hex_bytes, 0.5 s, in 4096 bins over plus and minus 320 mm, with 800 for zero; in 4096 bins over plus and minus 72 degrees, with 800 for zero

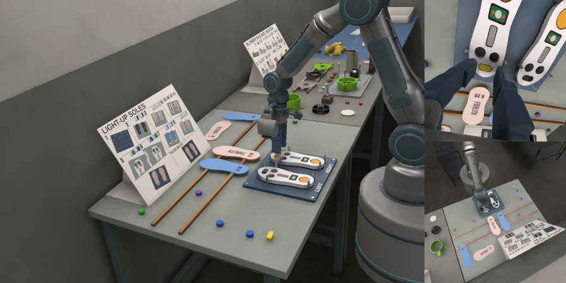R 159 726 1297, -5 99 -9, -47 -10 -88, 37. Base. Camera 1594, -5 46 89, 99 10 0

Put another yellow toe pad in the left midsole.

8E8AC07DC7B08644E1BF8800800800
